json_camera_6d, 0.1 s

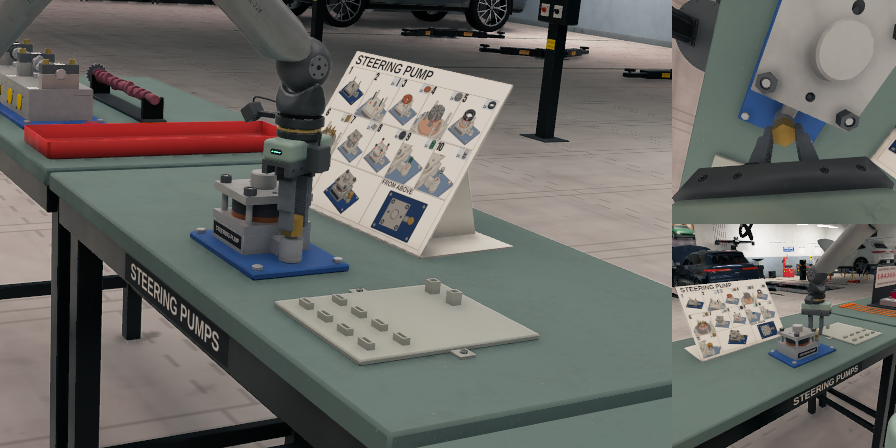R -61 -6 1573, -7 97 25, 50 -18 84, 29. Base. Camera 460, 7 -96 -25
{"arm": {"position": [-0.061, -0.006, 1.573], "rotation": [-0.861, -0.188, 0.473, 0.503, -0.182, 0.845], "gripper": 0.029}, "base": [0.000, 0.000, 0.000]}

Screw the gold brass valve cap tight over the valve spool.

{"arm": {"position": [-0.061, -0.006, 1.573], "rotation": [-0.524, -0.250, 0.814, 0.848, -0.072, 0.524], "gripper": 0.000}, "base": [0.000, 0.000, 0.000]}
